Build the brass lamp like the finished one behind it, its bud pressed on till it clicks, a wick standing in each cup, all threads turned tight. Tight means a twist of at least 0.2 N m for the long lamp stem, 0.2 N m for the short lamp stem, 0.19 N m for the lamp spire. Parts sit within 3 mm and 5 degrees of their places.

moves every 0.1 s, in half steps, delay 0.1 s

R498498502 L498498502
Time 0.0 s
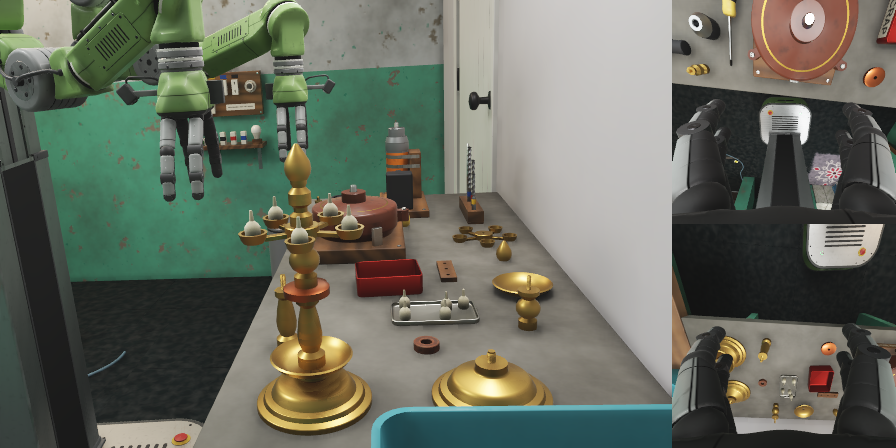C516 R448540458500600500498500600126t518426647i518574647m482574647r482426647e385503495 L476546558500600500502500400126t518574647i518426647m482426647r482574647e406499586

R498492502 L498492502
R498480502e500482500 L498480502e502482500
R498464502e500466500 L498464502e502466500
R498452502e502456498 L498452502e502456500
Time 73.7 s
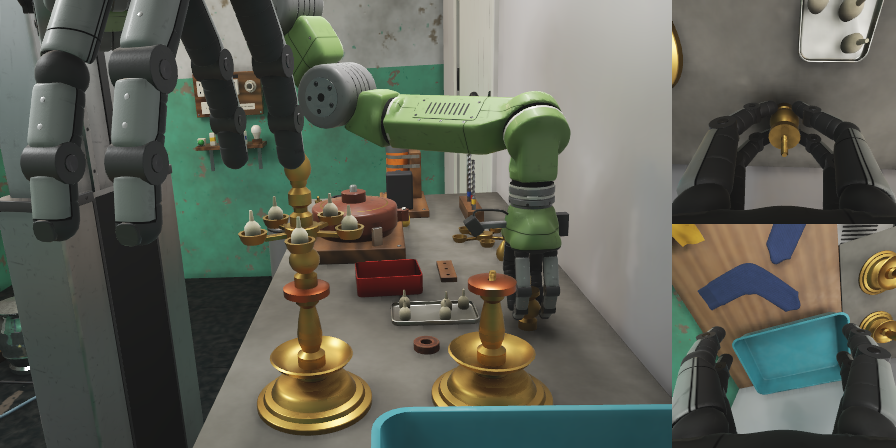C516 R483513320500600500530500595126t518426647i518574647m482574647r482426647e450477386 L563590448501600500506500600015t519516647i518485647m482486646r482517646e499516490

Li500499499m500506499r500496500
Lm500506500r500501500
Lm500506499r500501500
Lm500507499
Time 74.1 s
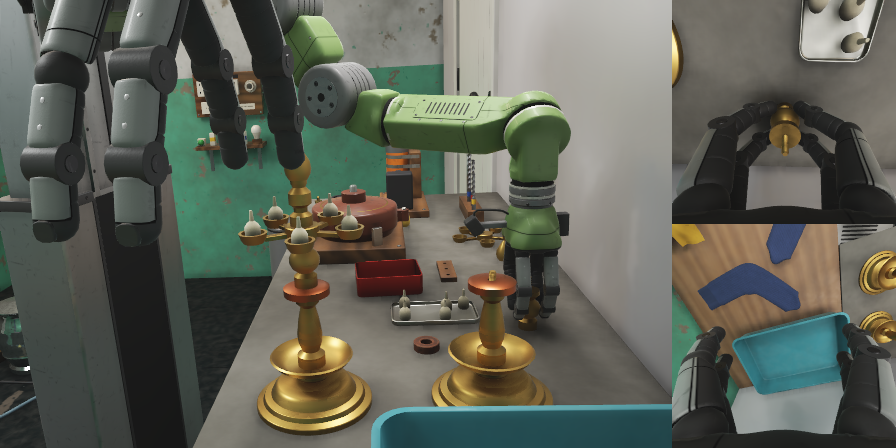C516 R483513320500600500530500595126t518426647i518574647m482574647r482426647e450477386 L564590448501600500506500600017t519518647i518484646m482489647r482514647e499516490

Lt500493497i500508497m500509495r500490496
Lt500487495i500516494m500516491r500482493
Lm500516491
Lm500512494r500489496
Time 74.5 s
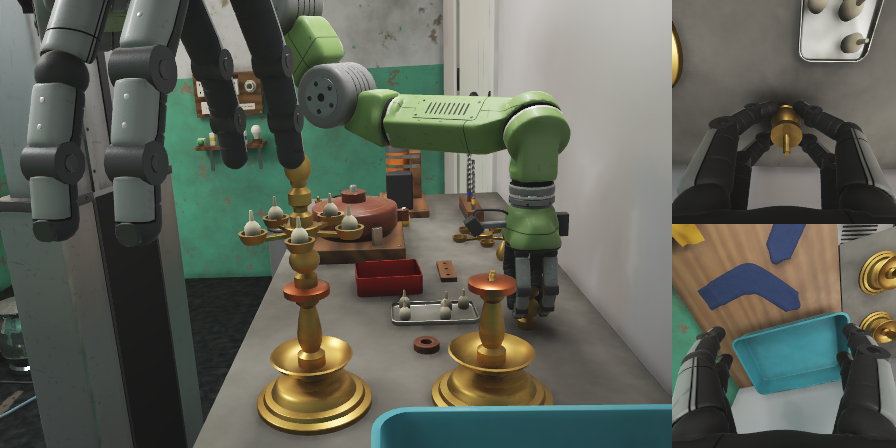C516 R483513320500600500530500595126t518426647i518574647m482574647r482426647e450477386 L564590448501600500506500600014t519517646i518487645m482495645r482510645e499516490

Lt499489496i500514494
Li500515494
hold
L499496504
L499484504
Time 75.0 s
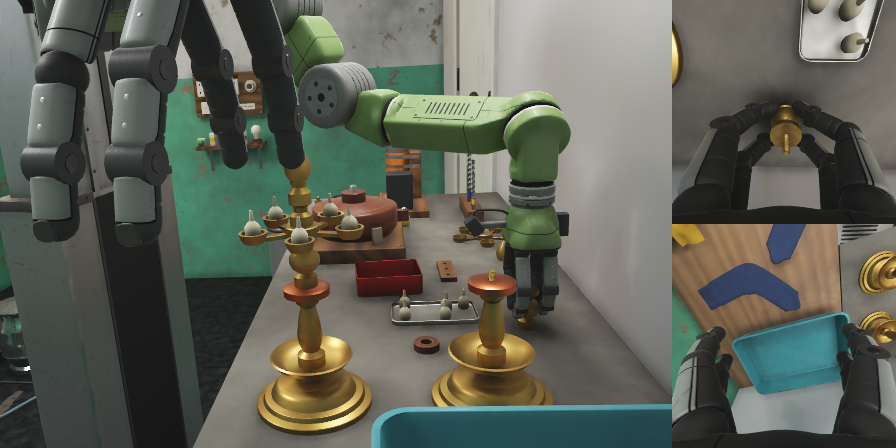C516 R483513320500600500530500595126t518426647i518574647m482574647r482426647e450477386 L564590448501600500506500600013t519516646i518487646m482496645r482509645e499516490

L498468502500498500500
L495446493500488500500t499487494i500517492m500512494r500488495
L491426486500478500500t499485494i500519491m500514493r500486494
L481412472500466500500t499484493i500521490m500516492r500484493
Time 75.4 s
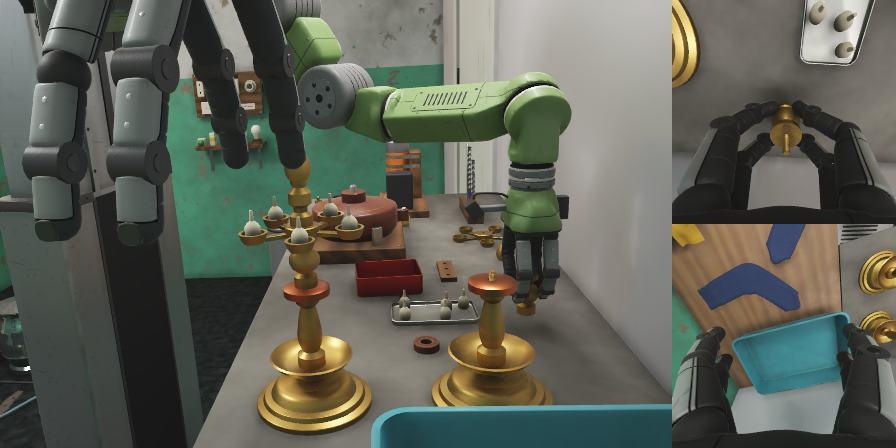C516 R483513320500600500530500595126t518426647i518574647m482574647r482426647e450477386 L563582447500600500500500600013t519516646i518487646m482496645r482509645e498516490

L472410458500456500500
L468410449500450500500
L464412444500446502500r500484492
L463416442500442502500
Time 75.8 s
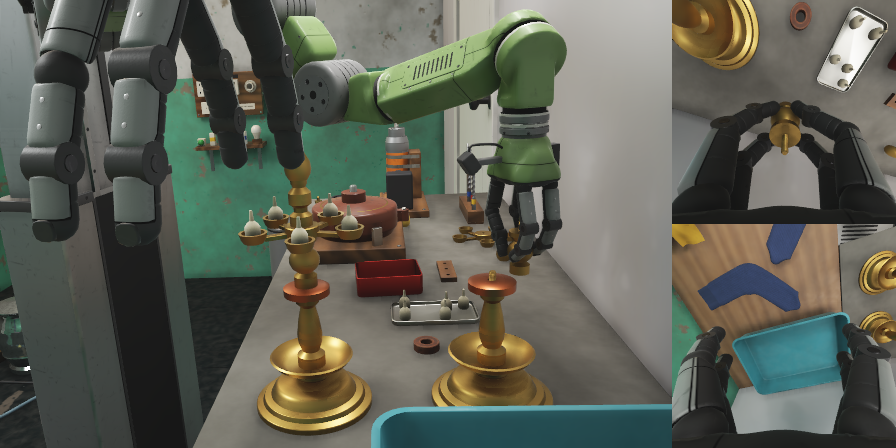C516 R483513320500600500530500595126t518426647i518574647m482574647r482426647e450477386 L557563438501600500467501594010t519514646i518488645m482496645r482509645e497514487

L464418438500440502500
L462424433500442502500
L463432431500446500500
L463448431500452500500
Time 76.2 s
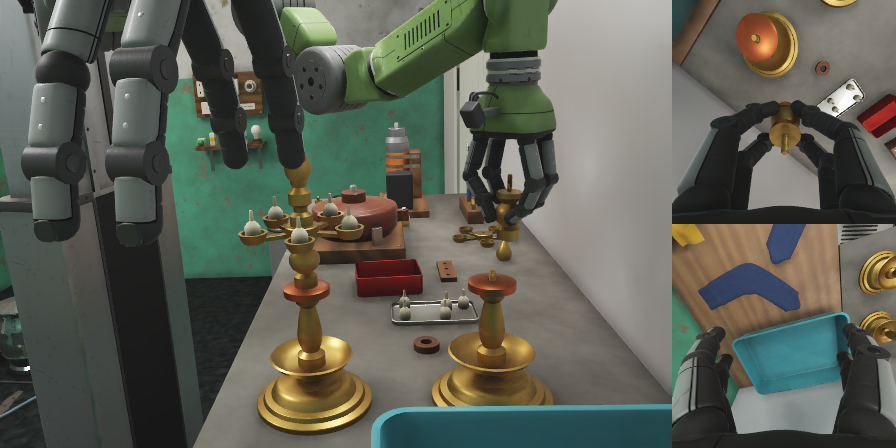C516 R483513320500600500530500595126t518426647i518574647m482574647r482426647e450477386 L549547423500600500430500572010t520514646i518488645m482496645r482508645e498509478

L464464434498458500500
L469482441498466502500
L476496448498474502500i500521489
L483512464500480500500
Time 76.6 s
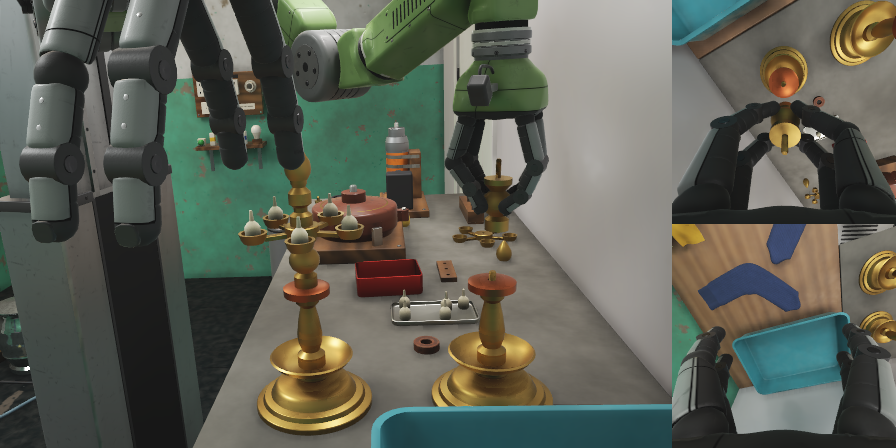C516 R483513320500600500530500595126t518426647i518574647m482574647r482426647e450477386 L542541409500600500412500548010t520514646i518488645m482496645r482508645e498504469

L486524477500484500500
L492528488498488500500
L495524497498492500500i501520490m501514493
L497514504498496500500
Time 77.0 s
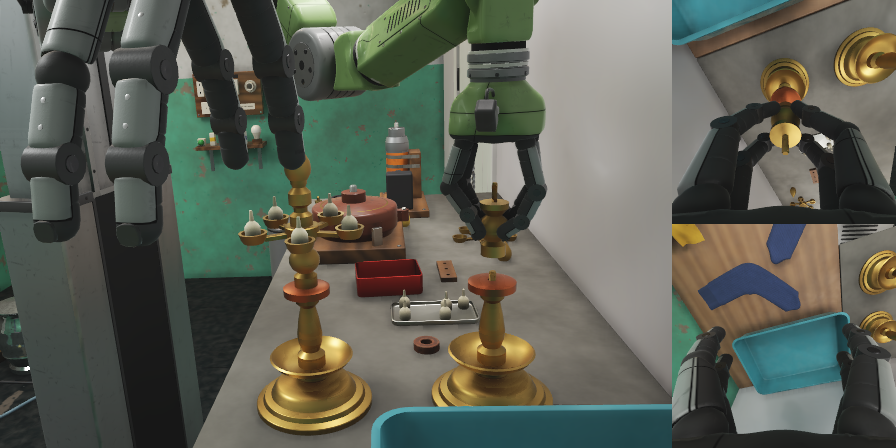C516 R483513320500600500530500595126t518426647i518574647m482574647r482426647e450477386 L540547404500600500407500538010t520514646i518488645m482496645r482508645e497503465

L499506504
L499502504
hold
hold
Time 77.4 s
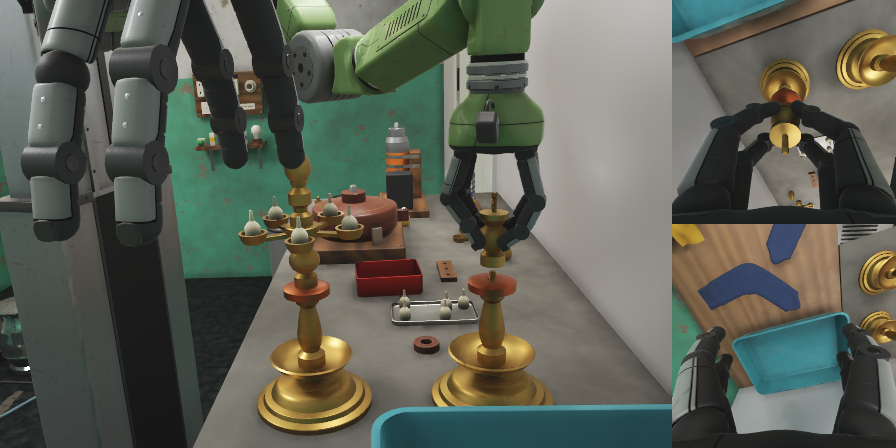C516 R483513320500600500530500595126t518426647i518574647m482574647r482426647e450477386 L540549404500600500407500537010t520514646i518488645m482496645r482508645e497504466

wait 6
Lt498485492i501521489m501514493r501485492
hold
L497494504
Lt499485493i501520490m501514493r501485493
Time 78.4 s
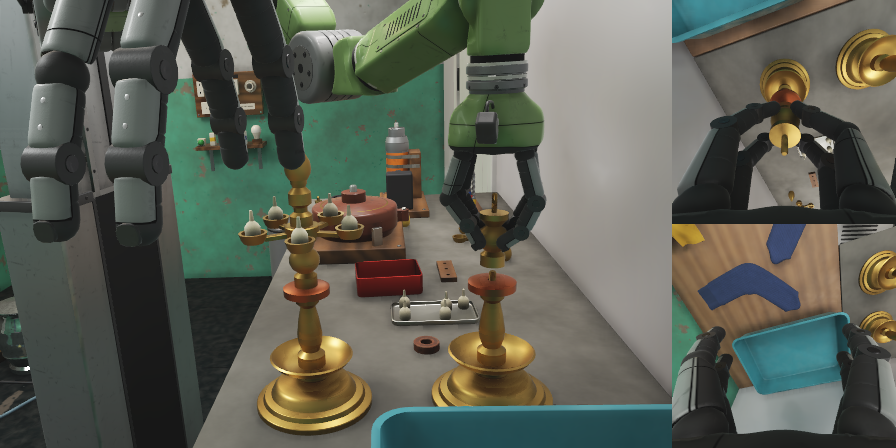C516 R483513320500600500530500595126t518426647i518574647m482574647r482426647e450477386 L540549404500600500407500537010t519514646i518488645m482496645r482508645e497504466

hold
hold
L499506506
L499514506i501520490m501513494r501485493
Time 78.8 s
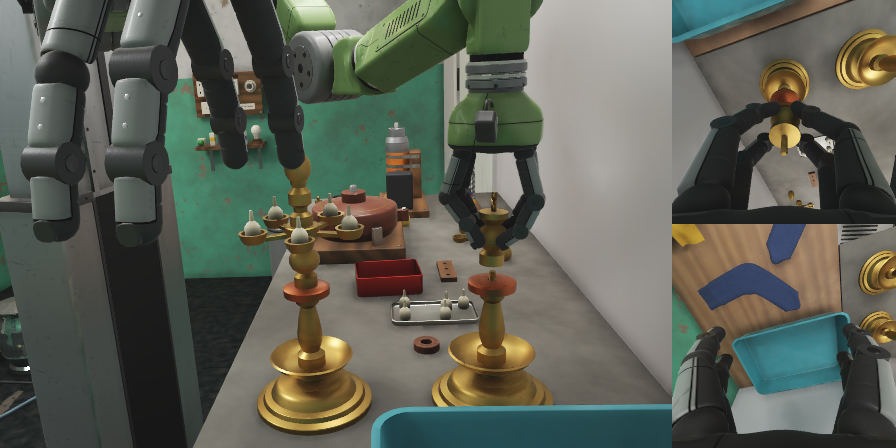C516 R483513320500600500530500595126t518426647i518574647m482574647r482426647e450477386 L540549404500600499407500537010t519514645i518488645m482496645r482508645e497504466

L499518506i501520490m501513494r501485493
L499514504500508500500i501520490m501513494r501485493
L497508504500544500500i501520490m501513493r501485493
L497500504500586500500i501521489m501513493r501485492
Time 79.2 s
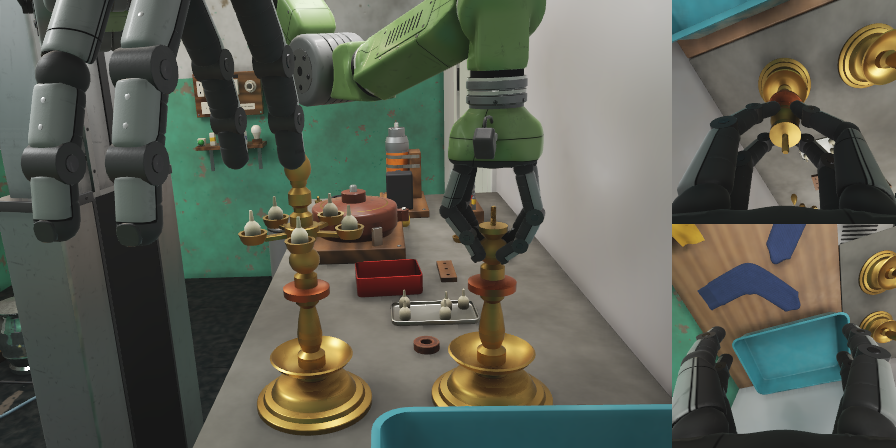C516 R483513320500600500530500595126t518426647i518574647m482574647r482426647e450477386 L540553404500600500410500543009t520514645i518488645m482496645r482508645e496505467

L495500503500604500500i501521489m501513493r501485492
L495500503500608500500i501521490m501513494r501485493
L495500505500610500500i501521490m501513494r501485493
L495500505500610500500i501521490m501513494r501485493
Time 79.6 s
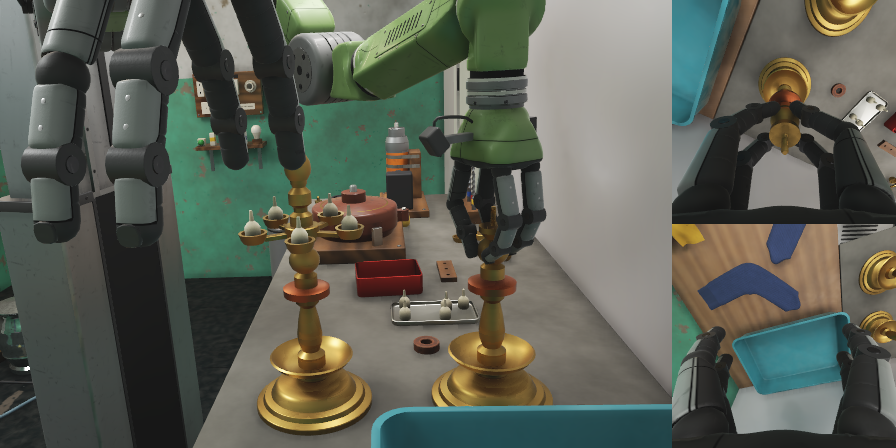C516 R483513320500600500530500595126t518426647i518574647m482574647r482426647e450477386 L540553404500600500465501594009t520513645i518488645m482496645r482508645e496505467

L495500505502610500500i501521490m501513494r501485493
L495500505502610500500i501521490m501513494r501485493
L494500507500610500500i501521489m501513493r501485492
L494500507500608500500i501521489m501513493r501485492
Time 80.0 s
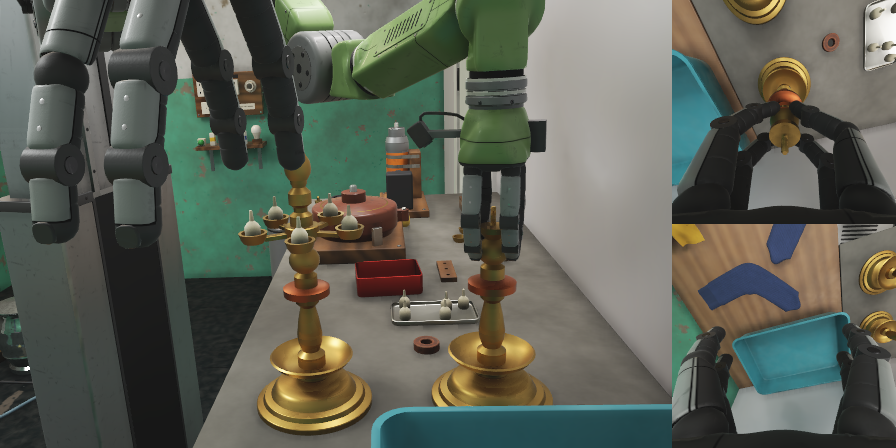C516 R483513320500600500530500595126t518426647i518574647m482574647r482426647e450477386 L540553403501600500545500589009t520513645i518488645m482496645r482508645e496504467

L494500507502610500500i501521489m502513494r501485493
L496500507502610500500i501521490m502513494r501485493
L496500507502608500500i501521490m502513494r502485493
L498500508500608500500i501521490m502513494r502485493
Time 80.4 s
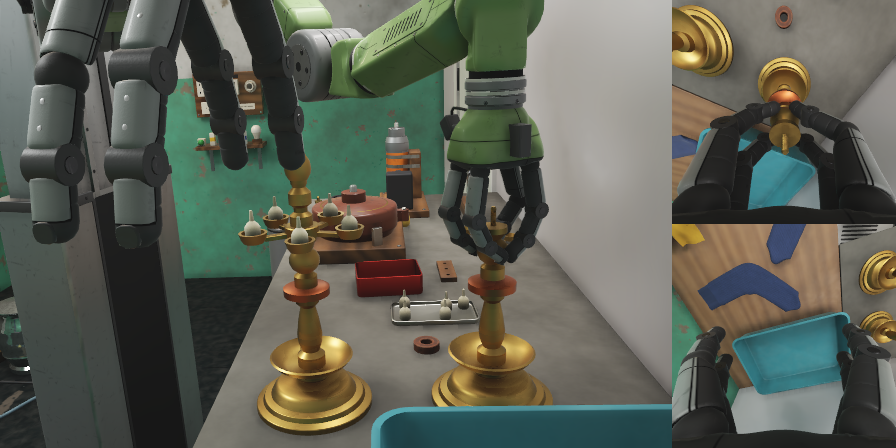C516 R483513320500600500530500595126t518426647i518574647m482574647r482426647e450477386 L539553403500600500596500528008t520513645i518488645m482496645r482508645e496504467

L498500508500610500500i502522489m502513494r502485493
L498500508500610498500i502521489m502513493r502485492e500500500
L500500508500608498500i502521489m502513494r502485493e500502500
L501500506500608500500i502521489m502513494r502485492e502498498
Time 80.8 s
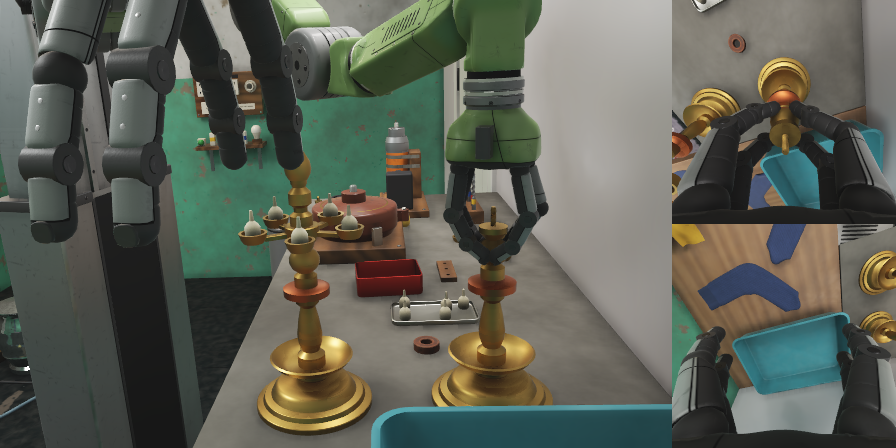C516 R483513320500600500530500595126t518426647i518574647m482574647r482426647e450477386 L539553404500600499586499449008t520513645i518488645m482496645r482508645e496503467

L501500506502610500500i502521489m502512494r502485493
L501500506500610498500i502521490m502513494r502485493
L501500504500608498500i502521489m502513494r502485492
L501500504500610500500i502521489m502513494r502485492
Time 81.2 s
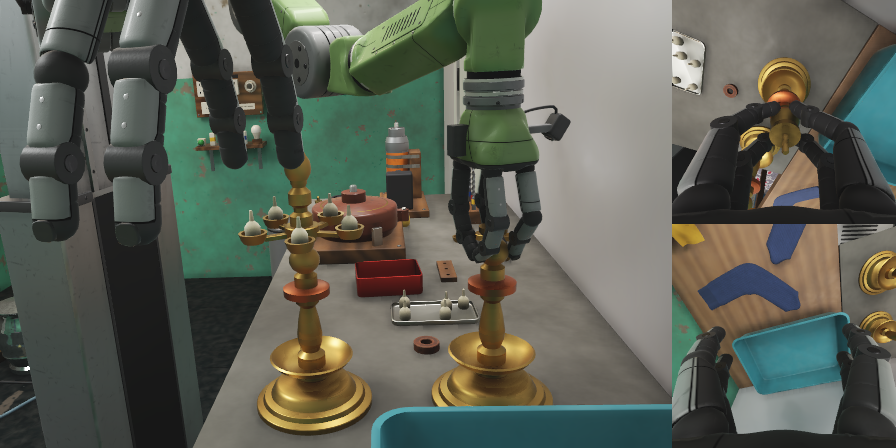C516 R483513320500600500530500595126t518426647i518574647m482574647r482426647e450477386 L539553404500600500521500402008t520513645i518488645m482496645r482508645e496503467

L501500504500610500500i502521489m502513494r502485492
L502500502500608498500i502521489m502512494r502485492
L500500502498608498500i502521489m502512494r502485492
L500500502498608500500i502521489m502512494r502485492
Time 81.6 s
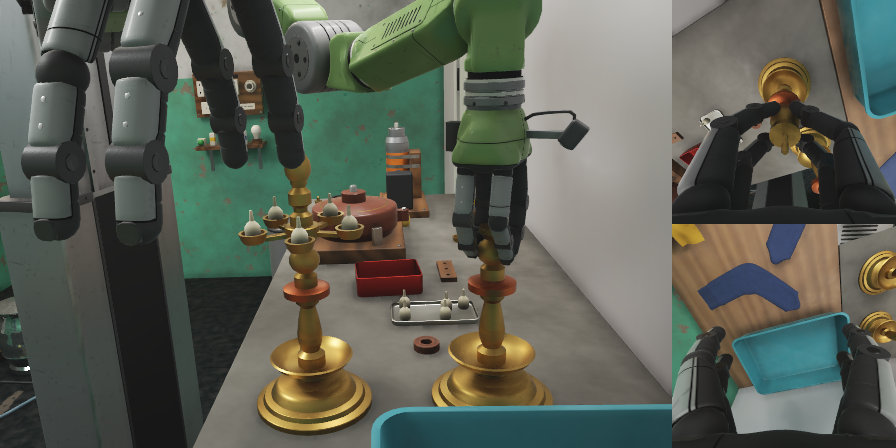C516 R483513321500600500530500595126t518426647i518574647m482574647r482426647e451477386 L539553404500600500443500418008t520513645i518488645m482496645r482508645e496501467

L500500502500608500500t498487494i502521489m502512494r502485493
L498500502500602500500i502521489m502512494r502485492e500498500
L498500502500564500500i502521489m502512494r502485492
Li502521489m502512494r502485493
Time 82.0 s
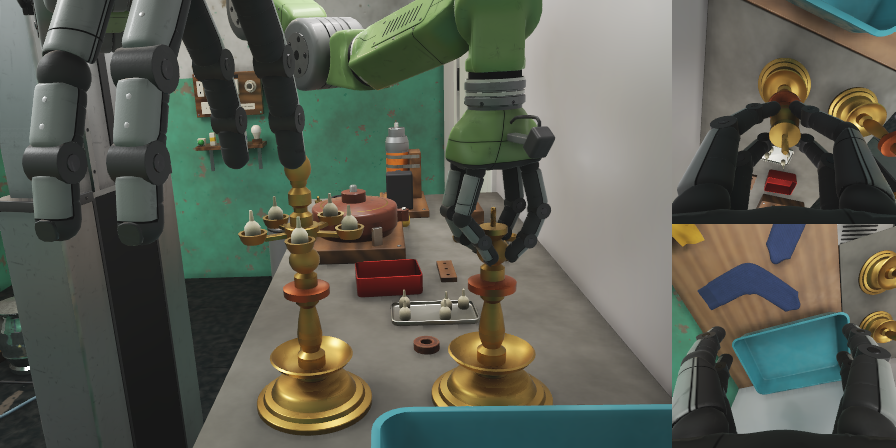C516 R483513321500600500530500595126t518426647i518574647m482574647r482426647e451477386 L539553404500600500402500480008t519513645i518488645m482496645r482508644e496500468

Li502521489m502512494r502485493
Li502521489m502512494r502485493
L498496502500500500500i502521489m502512494r502485493
Li502521489m502512494r502485493
Li502521489m502512494r502485492
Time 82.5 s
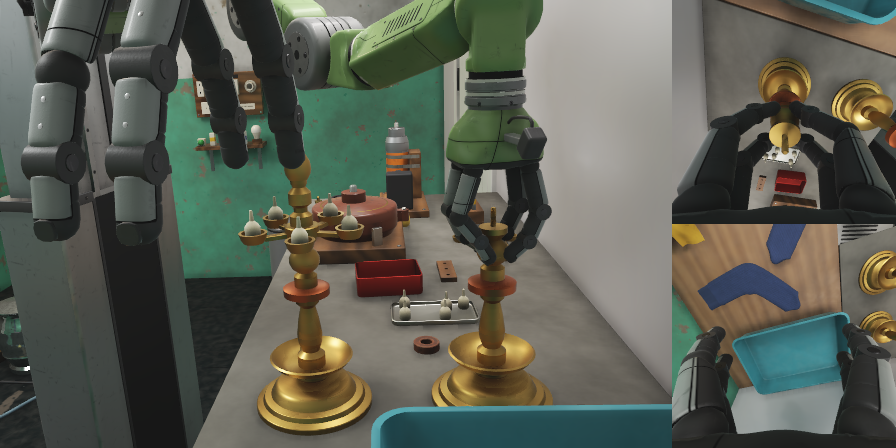C516 R483513320500600500530500595126t518426647i518574647m482574647r482426647e450477386 L539553404500600501401500484008t519513645i518488645m482496645r482508645e496500467

Li502521489m502512495r502485493
L497496504i502521489m502512494r502485492
Li502521489m502512494r502485492
Li502521489m502512494r502485493
Li502521489m502512494r502485493
Li500520490m500511495r500486494
L498498502t499494497i500510496m500505498r500494497
Lt500501500i500501500m500499500r500501500
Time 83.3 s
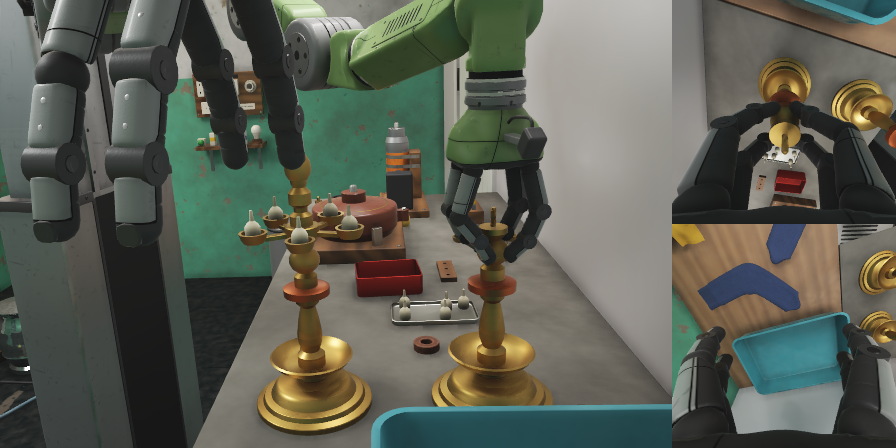C516 R483513320500600500530500595126t518426647i518574647m482574647r482426647e450477386 L539553404500600500401500484008t519513645i518488645m482496645r482508645e496500467

Li500499500m500498500r500502500
Lt500501500i500499500m500497500r500503500
Lt500502500i500499500m500497500
Lt500504500i500498500m500496500r500503500
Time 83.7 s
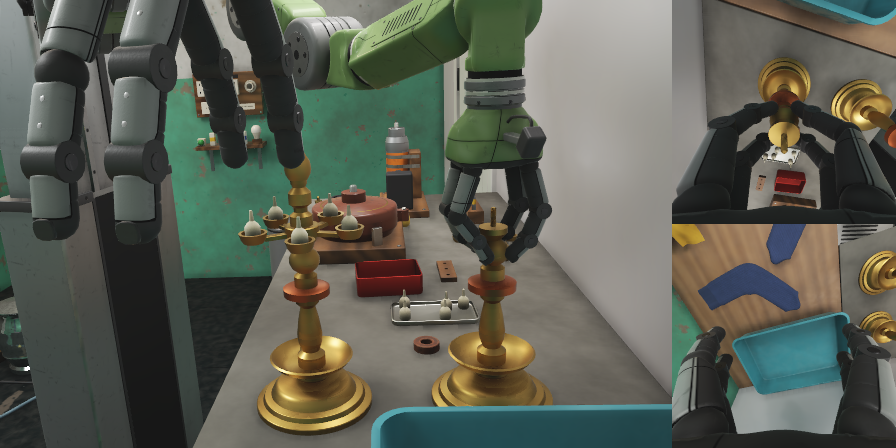C516 R483513321500600500530500595126t518426647i518574647m482574647r482426647e450477386 L539553404500600500401500484013t520515645i518486645m482494645r482511645e496500467

Lt499508501i500493501m500487501r500509501
Li500491501m500482501
Lt499503501i500490501m500481501r500507501
L499500504i500496501m500490501
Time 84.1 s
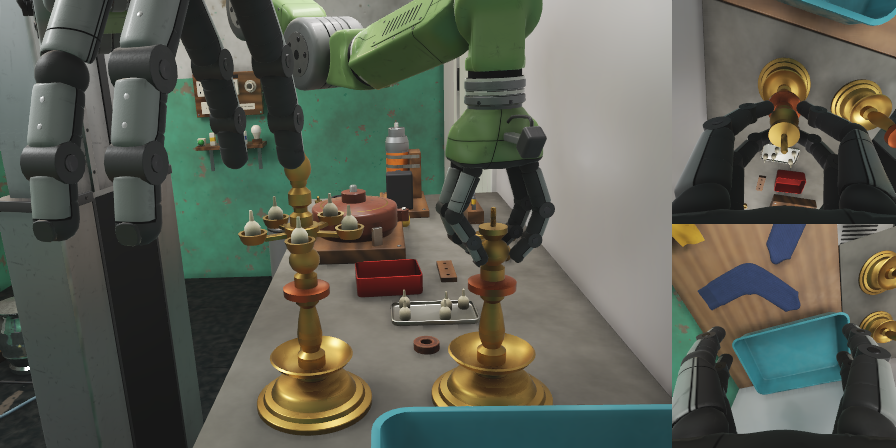C516 R483513320500600500530500595126t518426647i518574647m482574647r482426647e450477386 L539553404500600500401500484027t519522646i518479646m482482646r482518646e496500467

L499500504500472500500t500499500i500501500m500499500
L498502502498428500500i500503500m500503500r500501501
L498500502498400500500m500504500
L498500502500392500500
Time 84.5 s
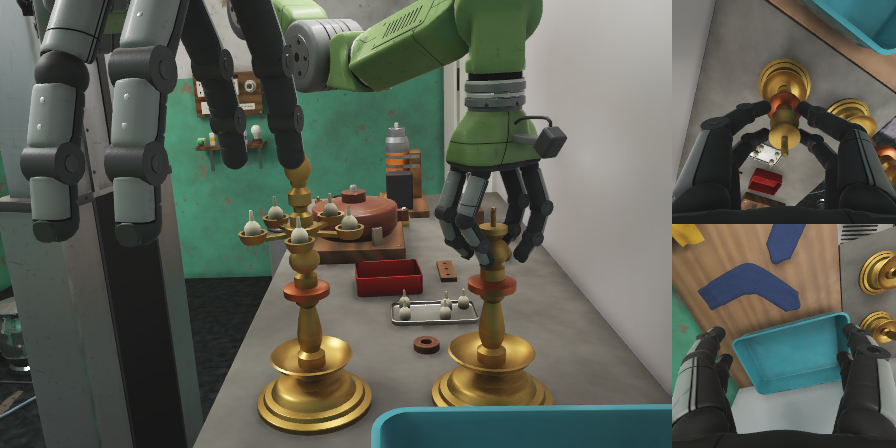C516 R483513320500600500530500595126t518426647i518574647m482574647r482426647e450477386 L539553404500600500413500451027t519521646i518478646m482477646r482521646e496501467

L500498502500390500500
L497498504500392500500
L497498504500392500500
L500498502500392500500
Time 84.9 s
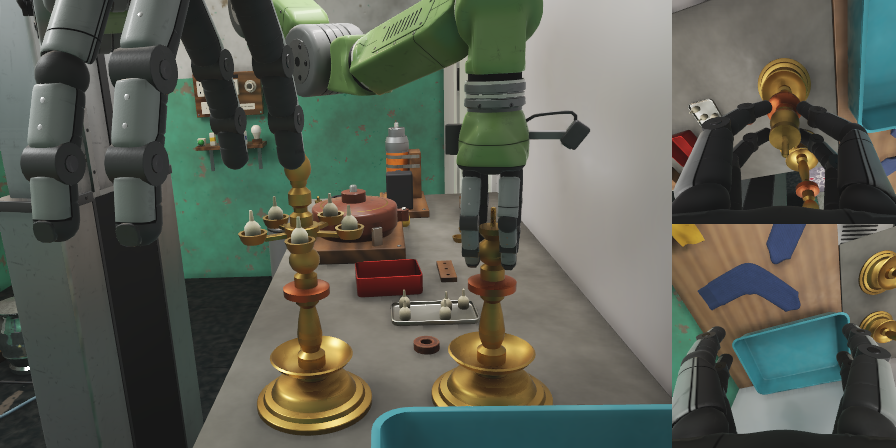C516 R483513320500600500530500595126t518426647i518574647m482574647r482426647e450477386 L539553404500600500477500403026t519521646i518479646m482479646r482521647e496502467

L500498502500392500500
L497498504500392500500
L497498504500390500500
L500498502500392500500
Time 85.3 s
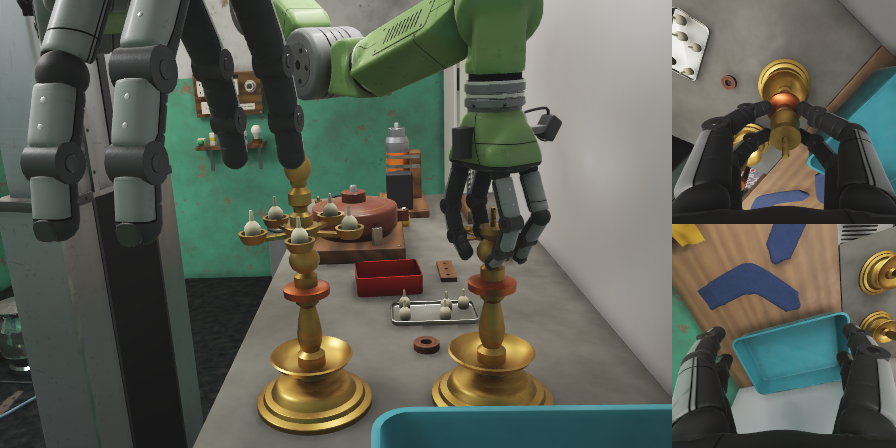C516 R483513320500600500530500595126t518426647i518574647m482574647r482426647e450477386 L539553404500600500555500417026t519521646i518479646m482479646r482521647e496503467

L500498502500392500500
L499498504500392500500
L497498504500392500500
L498498502500390500500
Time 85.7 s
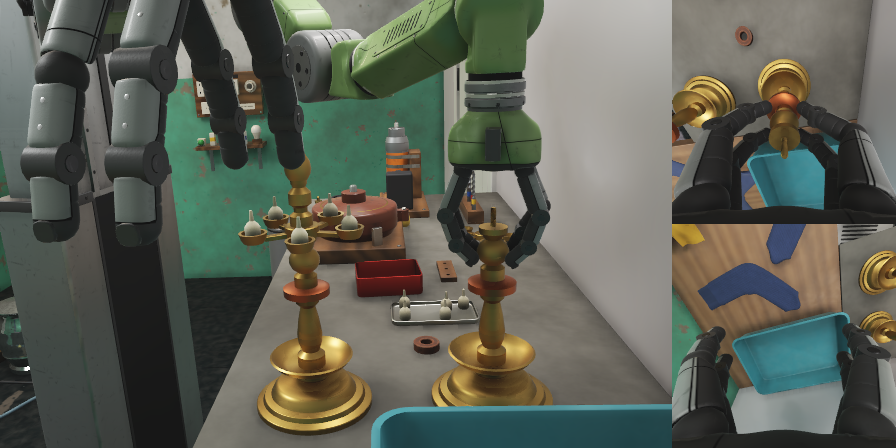C516 R483513320500600500530500595126t518426647i518574647m482574647r482426647e450477386 L539553404500600500599500484026t519521646i518479646m482479646r482521647e496504467

L500496502500392500500
L499498504500392500500
L497498504500392500500
L498498502500392500500
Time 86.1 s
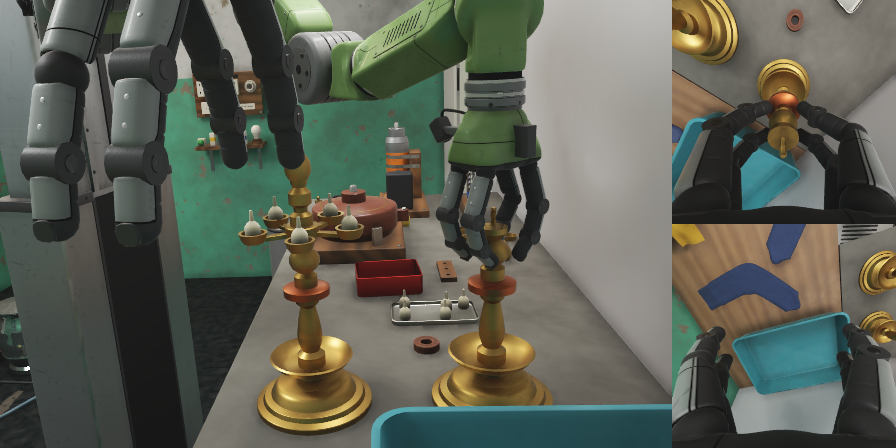C516 R483513320500600500530500595126t518426647i518574647m482574647r482426647e450477386 L539553404500600500579500562026t519521646i518479646m482479646r482521647e496505467

L500498502500392500500
L499498504500390500500
L499498504500392500500
L498498502500392500500
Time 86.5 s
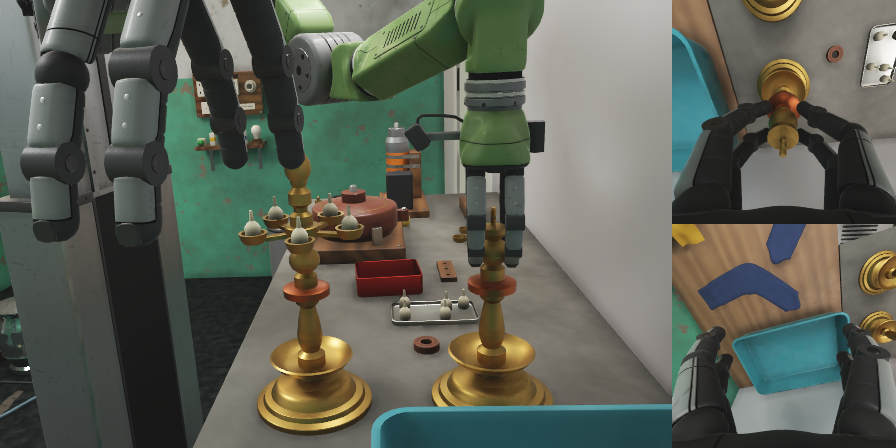C516 R483513320500600500530500595126t518426647i518574647m482574647r482426647e450477386 L539553404500600500509500600026t519521646i518479646m482479646r482521647e496505467

L498498502498392500500
L497498504498392500500r500499500
L499498504500392500500t500495500i500505500m500505500r500494500
L499498504500392500500
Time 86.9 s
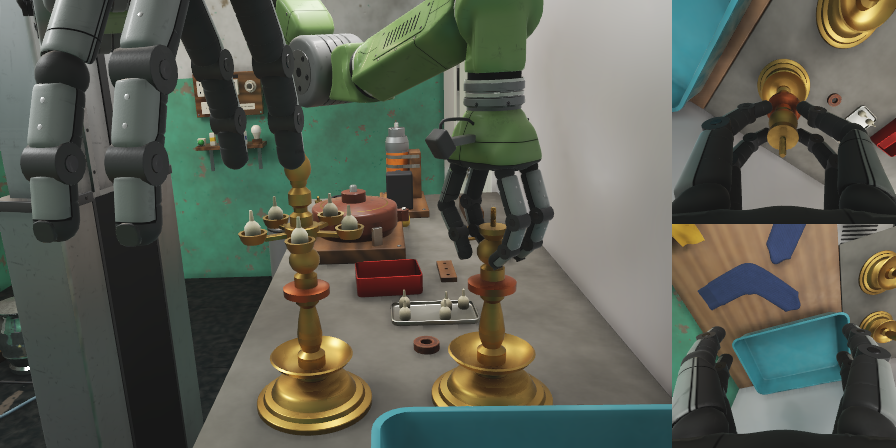C516 R483513320500600500530500595126t518426647i518574647m482574647r482426647e450477386 L539553404500600500433500575026t519521646i518479646m482479646r482520647e496506467

L499500504500420500500r500494500
L500498502500462500500t500495500i500505500m500505500r500494500
Lt500495500i500499500m500505500r500494500
Li500499500r500494500
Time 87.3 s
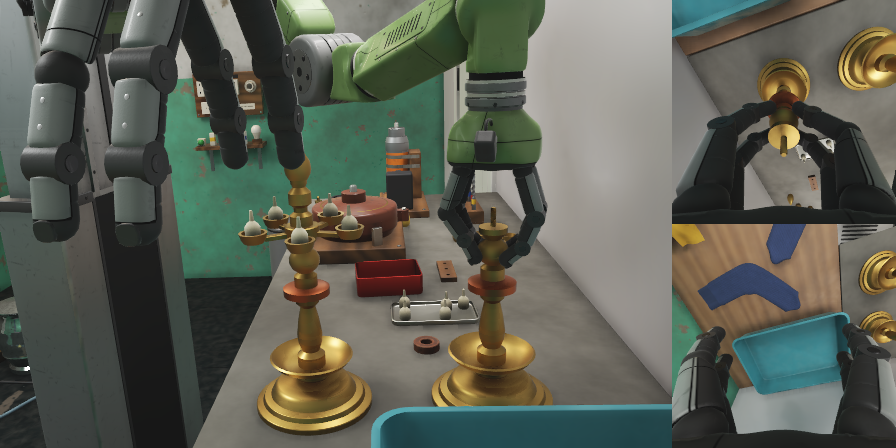C516 R483513320500600500530500595126t518426647i518574647m482574647r482426647e450477386 L539553404500600500407500536015t519515647i518484647m482485647r482514647e496505467

Lt500499500i500501500m500501500r500497499
L499498504500530500500t500494497i500511496m500509496r500490495
L500498502500574500500t500490495i500517494m500515493r500484492
L500500502498600500500t500489495i500517493m500516493r500483492
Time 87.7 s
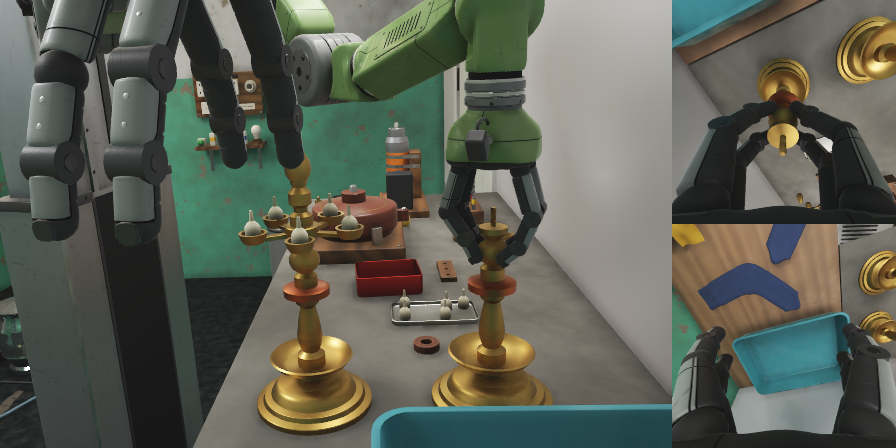C516 R483513320500600500530500595126t518426647i518574647m482574647r482426647e450477386 L539553404500600500414500551011t519512646i518485646m482488646r482511646e496505467

L498498502498608500500i500516493
L495498503500608500500t499488495i500518492m500513494r500484493
L495498503500608500500t499487494i500521491m500515493r500484492
L495498503500608500500i500522490m500516493r500483492
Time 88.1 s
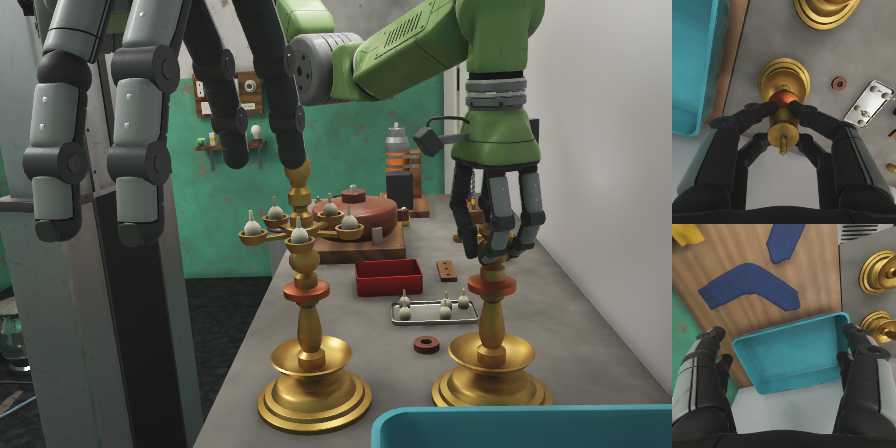C516 R483513320500600500530500595126t518426647i518574647m482574647r482426647e450477386 L540553404500600500477500597008t520510645i518486646m482491645r482507645e496505467

L495498503500608500500
L495500503500610500500
L495500505500610500500
L495500505500608500500
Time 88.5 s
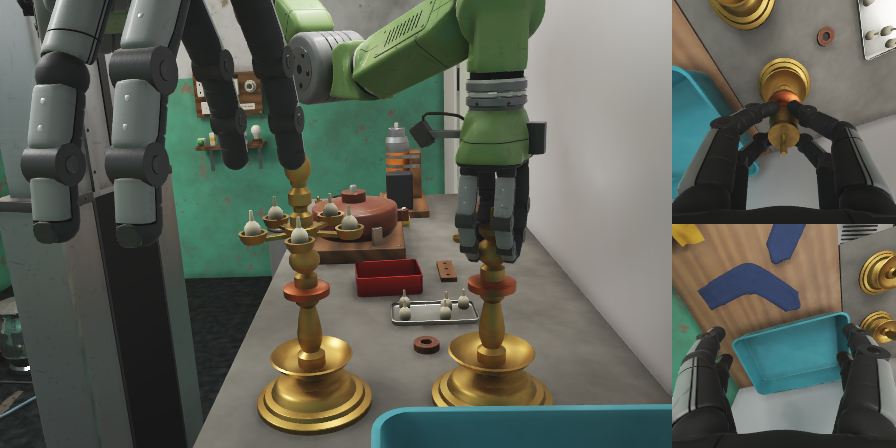C516 R483513320500600500530500595126t518426647i518574647m482574647r482426647e450477386 L540553404500600500556500583007t520510645i518487646m482492645r482507645e496505467

L495500505500608500500
L497500505500608500500e500500500
L497500505500608500500
L497500505502608500500
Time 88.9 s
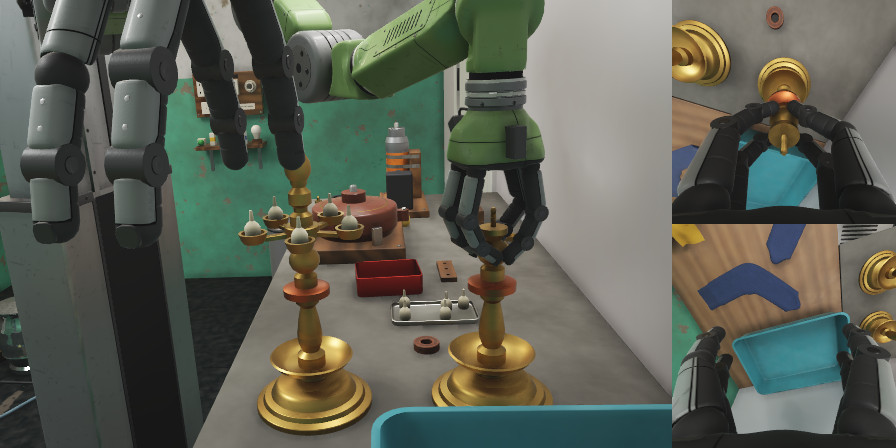C516 R483513320500600500530500595126t518426647i518574647m482574647r482426647e450477386 L539553403500600499599500516007t520510645i518487646m482492645r482507645e496504467

L499500506502608498500
L498500508500610500500
L498500508500610500500
L499500506500608500500
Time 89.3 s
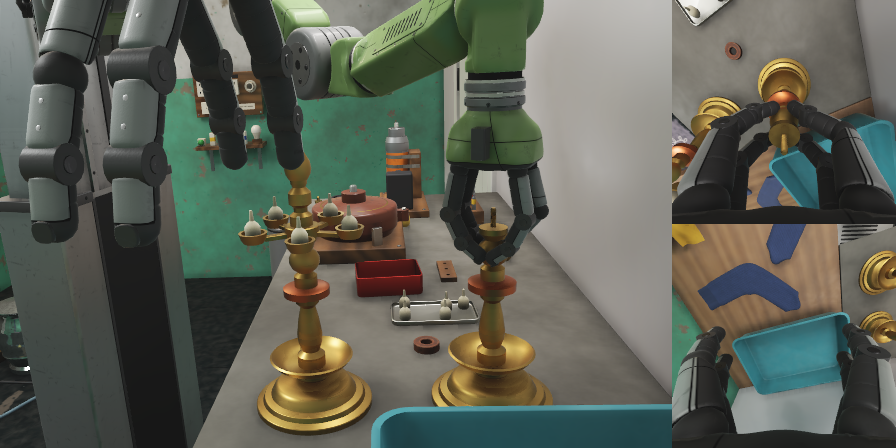C516 R483513320500600500530500595126t518426647i518574647m482574647r482426647e450477386 L539553404500600500579500438007t520510645i518487646m482492645r482507645e496503467

L499500506500608500500t498487494i501521490m501514493r501484492
L501500506500608500500
L501500504500610500500
L499500504500610498500
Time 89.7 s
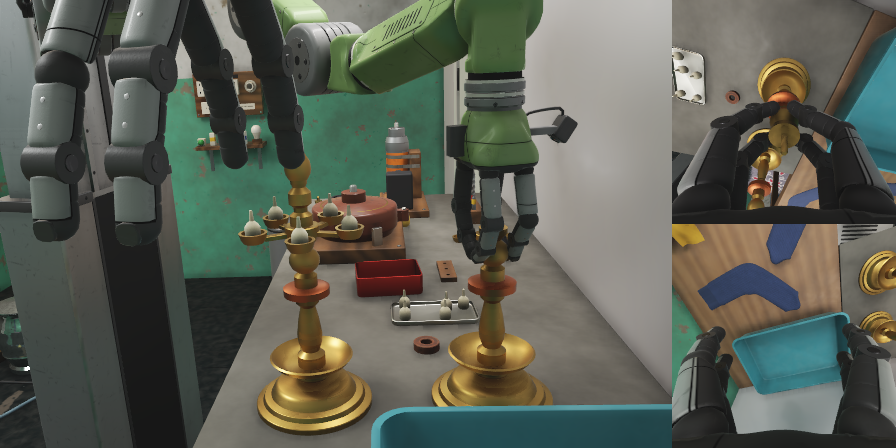C516 R483513320500600500530500595126t518426647i518574647m482574647r482426647e450477386 L539553404500600500509500400007t520510645i518487646m482492645r482507645e496502467

L499500504500608500500i501521489m501514493r501484492
L501500504500608500500
L499500504498608500500t498488494i501521490m501514493r501485492
L499500504500610500500t499494498i501510496m501507497r501492497
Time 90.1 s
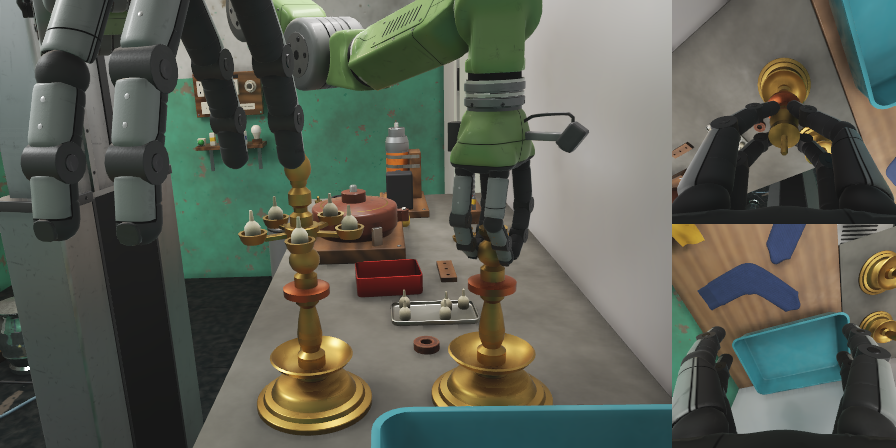C516 R483513320500600500530500595126t518426647i518574647m482574647r482426647e450477386 L539553404500600500433500426007t520510645i518487646m482492645r482507645e496500467

L500500502500608500500t500501500i500500501m500500501r500500501
L500500502500552500500i500499500m500499500r500501500
L498500502500464500500t500502500i500499500m500498500r500501500
L498500502500408500500t499502499i500498499m500498499r500502499
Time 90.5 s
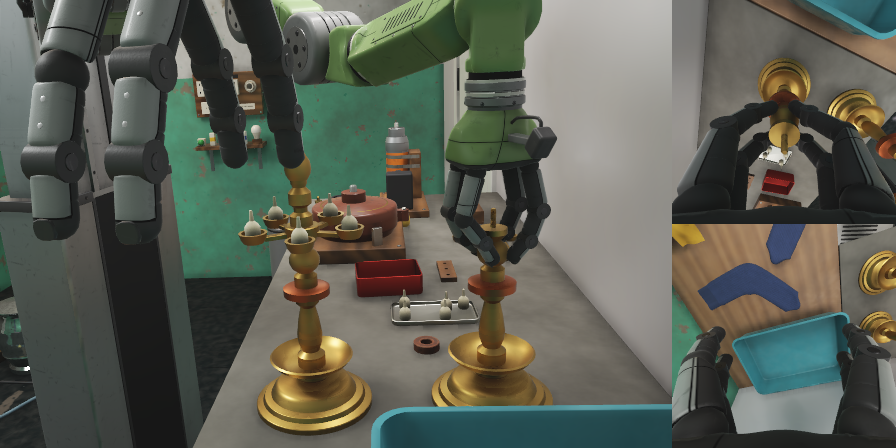C516 R483513321500600500530500595126t518426647i518574647m482574647r482426647e450477386 L539553404500600500406500467011t520512646i518486646m482491645r482508646e496498468

L498500502500392500500t499503500i500497500m500497500r500504500
L500500502500390500500t499508501i500492500m500490501r500513501
L500498502498390500500t499509501i500491500m500488501r500516501
L500498502498390498500t498509501i500494500m500491501r500517502
